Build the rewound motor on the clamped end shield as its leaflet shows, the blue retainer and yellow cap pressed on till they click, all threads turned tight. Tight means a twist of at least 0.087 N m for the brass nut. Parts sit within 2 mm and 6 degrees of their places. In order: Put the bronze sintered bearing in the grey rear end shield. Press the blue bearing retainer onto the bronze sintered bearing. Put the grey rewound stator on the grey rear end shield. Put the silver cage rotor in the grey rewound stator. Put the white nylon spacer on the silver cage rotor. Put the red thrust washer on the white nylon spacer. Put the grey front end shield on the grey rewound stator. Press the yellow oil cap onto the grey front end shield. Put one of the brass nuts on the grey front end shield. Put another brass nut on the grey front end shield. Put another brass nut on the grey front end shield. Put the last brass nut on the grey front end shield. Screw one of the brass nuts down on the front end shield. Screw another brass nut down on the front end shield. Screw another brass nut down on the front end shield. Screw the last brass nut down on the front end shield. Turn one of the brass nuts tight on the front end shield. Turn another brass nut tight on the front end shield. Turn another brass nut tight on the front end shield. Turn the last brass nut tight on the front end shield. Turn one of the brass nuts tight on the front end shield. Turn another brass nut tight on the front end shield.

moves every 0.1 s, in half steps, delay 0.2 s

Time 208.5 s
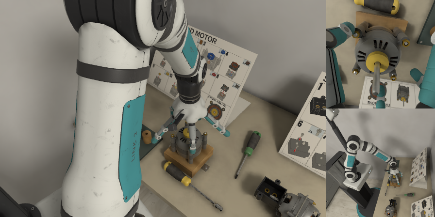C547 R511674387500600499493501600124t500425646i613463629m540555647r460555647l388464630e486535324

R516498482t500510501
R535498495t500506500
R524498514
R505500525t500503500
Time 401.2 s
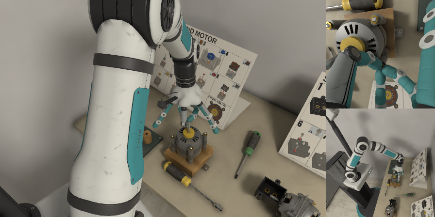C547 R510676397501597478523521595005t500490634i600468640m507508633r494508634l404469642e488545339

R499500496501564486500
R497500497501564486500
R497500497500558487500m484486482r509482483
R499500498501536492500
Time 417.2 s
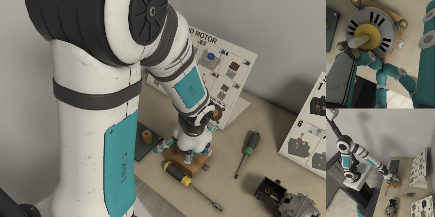C547 R511676371499597523533522408005t500490634i600467640m509507634r495509634l400467640e485529309

Rt500498500
Rt500496500m502503500r498503500l499500499
Ri503499498l497499498
Ri505499497m501502500l495498496
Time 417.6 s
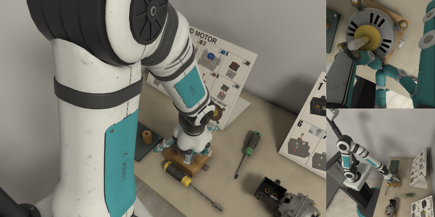C547 R511676371499597523533522408008t500488634i600467640m508509634r493510633l400467640e485529309

Rt500499500i506498496l495498496
R500498497500494497500l495498496
R499498498501460492500
R499498498502426483500l496499497
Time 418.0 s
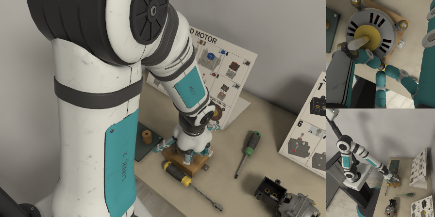C547 R511676371499597523534522408013t500486633i605466636m510511634r491512633l398467638e485529309

R500500497501410479500i504499497m499500499r500499499l495499496
R500498497502414480500t500503499i508498493m497498499r501498499l492498493
R500498497501448489500t500506499m496496499r503495499
R500498497502482496500
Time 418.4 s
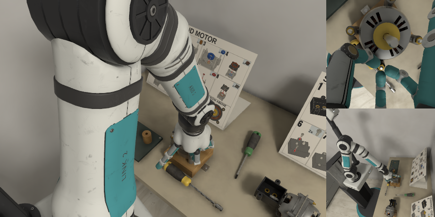C547 R511676371499597522579515441013t500485633i607465635m509511633r491512633l393465635e485529309

Rt500505500m497496500r503496500
Rt500500499m499499499r501500499l498499498
Rt500507494i499500501m495494494r505494494l500500499
Rt500514486i496501504m491489487r509489488l503501502
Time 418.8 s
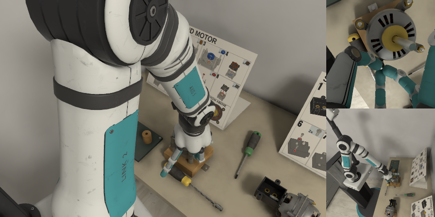C547 R511676371499597523588512454006t500490634i613464629m507509634r493509634l389464631e485529309

Rt500518482i493502506m489485483r511485484l506502505
Ri493502506l505502504
Ri494502505l504501503
Ri494502505
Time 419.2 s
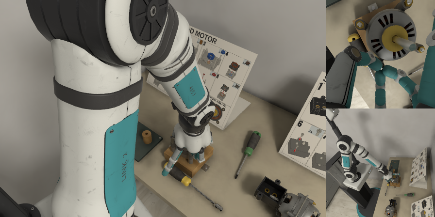C547 R511676371499597523588512454006t500491633i608465634m507509633r493509633l396466637e485529309

Ri494502504l501500500
hold
hold
R500500497499526506500t500518482i495501503l497499498
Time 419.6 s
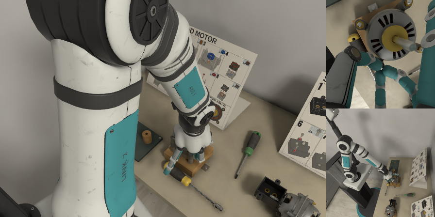C547 R511676371499597523588512453006t500491633i600467640m507509633r493509633l402468641e485529309

R500500497497554513500i494502503
R500500497499562514500
R502500499499562514500i496501502m486486483r509485485
R502500499500562516500i496502502
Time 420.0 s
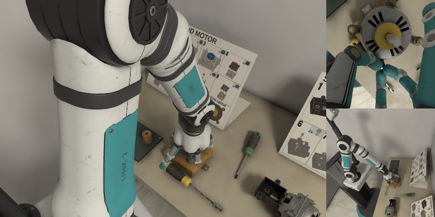C547 R511676371499597522572516432006t500490633i594469643m509508633r495510633l403469642e485529309

R502500499500558513500
R502500499499536508500
R502500499500512503500
Ri499500500m483488483r506484486
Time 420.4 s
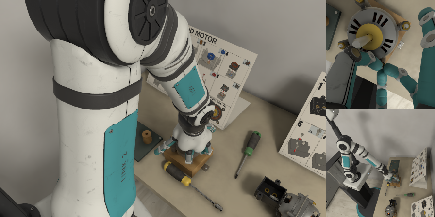C547 R511676371499597523535522409006t500490633i590471645m510507633r496510633l402468642e485529309

hold
Rt500515487m487490488r506488490l499499499
Rt500505496m495497496r502495497l499500500
Rt500499500i501500500m501500500r500501500
Rm501501500
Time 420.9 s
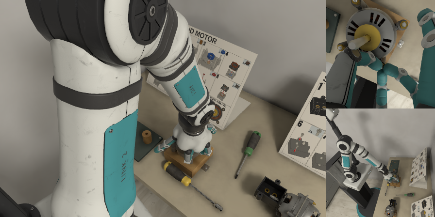C547 R511676371499597522533522408006t500490633i589471645m510507633r496510633l403468642e485529309

Rt500499500r499501500
Rt500498500m501502500r499501500l501500501
Rt500497500m501503500r498502500
Rt500497500i507497496m500502500r498501500l495498497
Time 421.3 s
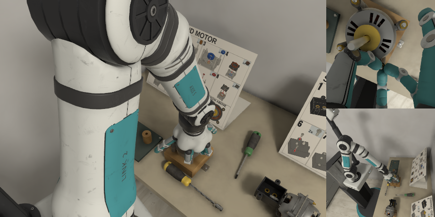C547 R511676371499597522533522408008t500489633i590471645m511508633r495511633l402468641e486529309

Ri513495492m498502500r498500500l492497494
Ri513496492l491497493
R499494498i511496492l492497494
R499472498i508498495l495499496
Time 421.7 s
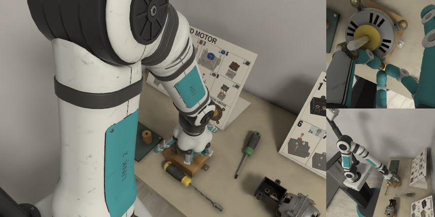C547 R511676371499597522533522408012t500486633i596469641m511510633r493512633l399467639e486529309

R500448497i506498495l495499496
R500428497i505498496r499500500l495499496
R500420497i504499497m499500500l496498496
R496416498497500500500i503499497
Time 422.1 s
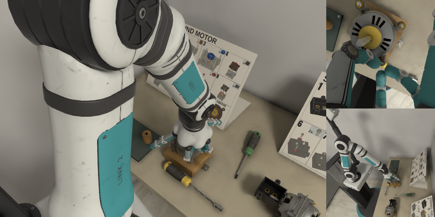C547 R511670371499597523533522408012t500486633i608465633m509511633r493512633l392465634e483527304

R490414498492500499500t500499500m500501500r499501500l498499498
R477410498480500501500t500495500i502499498m502504500r497504500l497499497
R470406498472500500500t500492500m504507500r495506500
R475422497473500499500t500490500m506509500r494508500
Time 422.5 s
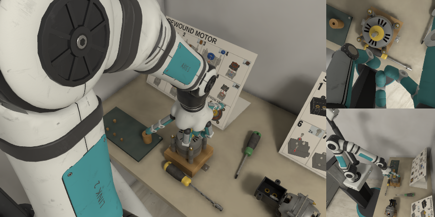C547 R510652371499598520533519408013t500486633i610464632m509511633r492512633l389464631e474524290

R482446497480500498500t500489500i501500499m507509500r493509500
R490472498489500499500t500489501m507509501r493509501
R496490498496500501500m505507501r495507501
hold
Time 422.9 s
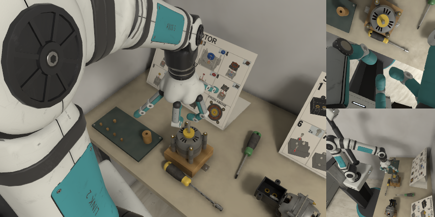C547 R505635370500600502533502406034t500474633i613463629m514520633r486520632l389464630e472524285

hold
hold
hold
R502500499
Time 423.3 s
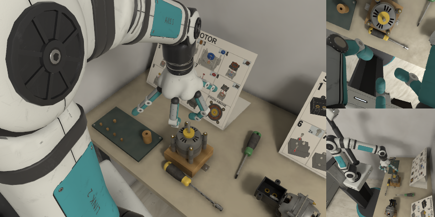C547 R504634370500600500533500406050t500467634i613464629m519527634r481527634l389464630e472524286

hold
R500500497
R500500497
hold
hold
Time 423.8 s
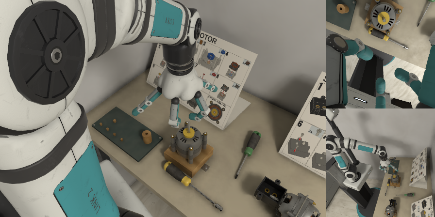C547 R504634370500600500533500406050t500467634i613464629m519527634r480527634l389464630e472524286

hold
hold
hold
hold
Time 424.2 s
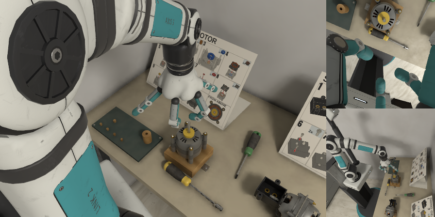C547 R504634370500600500533500406050t500467634i613464629m519527634r480527634l389464630e472524286

done
